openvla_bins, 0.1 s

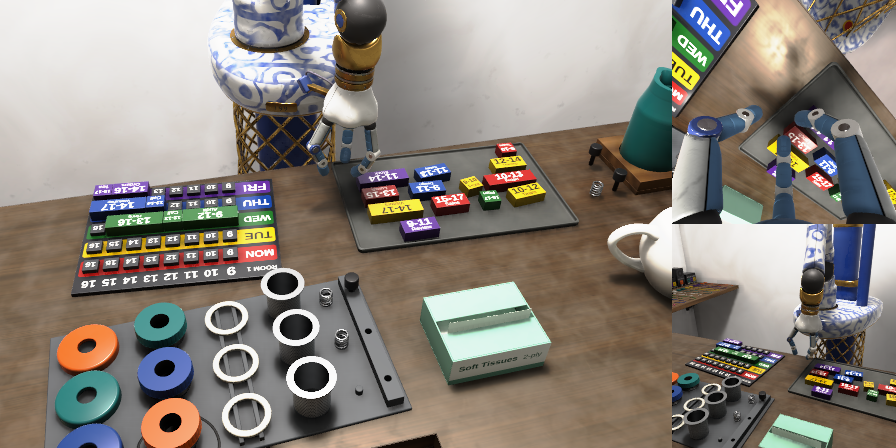R 14 -102 1066, -8 77 64, 90 -22 38, 38, tips 0 -36 147, 20 11 146, -19 11 147. Base. Camera 706, 1 -75 -66

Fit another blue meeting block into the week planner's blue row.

144 124 133 128 100 103 69 128 128 128 128 128 128 128 128 128 128 128 128
